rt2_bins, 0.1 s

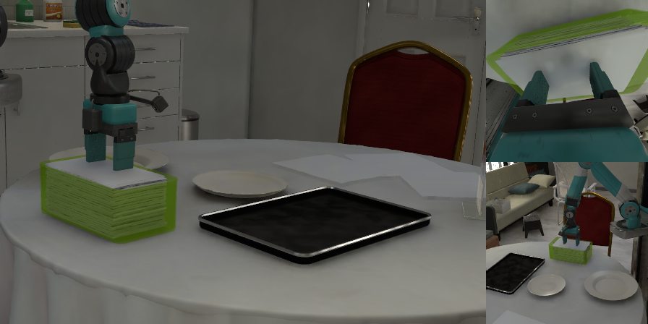R 524 -250 862, 0 0 -100, 72 -69 0, 71. Camera 768 -1665 1193, 0 97 -22, 100 1 4

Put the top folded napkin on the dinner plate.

0 128 128 127 128 128 128 62
